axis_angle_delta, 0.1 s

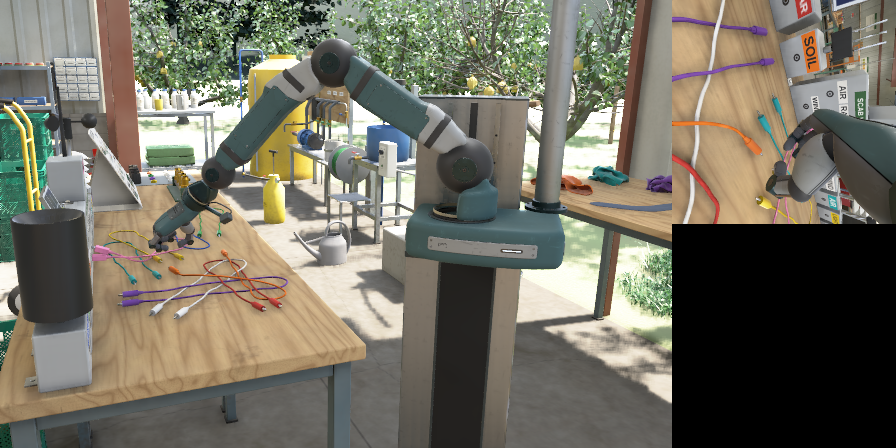R 93 -673 56, -45 -29 -84, 68 -73 -11, 10, tips 17 28 105, 18 65 106, 6 43 73. Base. Camera 1301 85 482, -93 -27 -25, -28 96 1

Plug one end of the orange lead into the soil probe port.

position: -0.5 -1.1 -1.6; rotation: 0.04 0.73 0.68 4.4; gripper: 0.0; thumb: 0.1 1.2 -0.4; index: 0.2 -1.2 -0.6; middle: 0.0 0.0 -0.2
base: 0.0 0.0 0.0
